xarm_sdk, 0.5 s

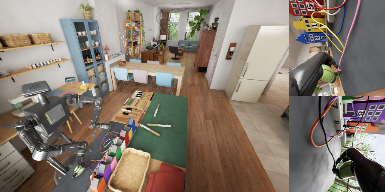R 476 -269 28, -29 -73 -62, 92 -38 2, 1, tips 14 36 124, 16 59 126, 6 45 63, -10 41 57, -22 42 51. L 454 285 26, -4 77 -63, -100 -5 0, 0, tips 15 -38 124, 17 -59 125, 7 -45 63, -10 -42 57, -22 -41 51. Base. Camera 1191 -595 1077, -27 82 -51, 95 31 -2
right.set_servo_cartesian([475.9, -268.6, 28.0, 178.5, 52.0, 66.4])
right.set_gripper_position(7)
right.move_thumb(14.4, 36.4, 124.1)
right.move_index(15.9, 59.0, 125.9)
right.move_middle(6.4, 45.3, 62.8)
right.move_ring(-10.2, 41.4, 56.7)
right.move_little(-21.7, 41.6, 50.8)
left.set_servo_cartesian([453.7, 285.5, 25.5, 179.7, 50.6, -87.1])
left.set_gripper_position(0)
left.move_thumb(14.8, -37.8, 123.5)
left.move_index(16.7, -59.4, 125.5)
left.move_middle(6.6, -44.7, 63.2)
left.move_ring(-10.4, -41.5, 56.9)
left.move_little(-21.7, -41.1, 51.4)
base.move(0.0, 0.0, 0.0)

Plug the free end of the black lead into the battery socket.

right.set_servo_cartesian([493.0, -251.8, 101.6, 169.6, 40.7, 75.5])
right.set_gripper_position(4)
right.move_thumb(16.2, 46.5, 120.8)
right.move_index(17.2, 48.1, 122.0)
right.move_middle(6.4, 44.3, 64.2)
right.move_ring(-10.0, 42.3, 56.9)
right.move_little(-21.1, 40.8, 51.3)
left.set_servo_cartesian([457.7, 248.7, 71.2, 183.3, 32.4, -80.9])
left.move_thumb(16.9, -46.8, 120.5)
left.move_index(17.9, -47.4, 121.5)
left.move_middle(6.6, -45.5, 62.3)
left.move_ring(-10.2, -42.4, 56.0)
left.move_little(-21.7, -42.0, 50.5)
base.move(0.2, -0.1, 0.0)
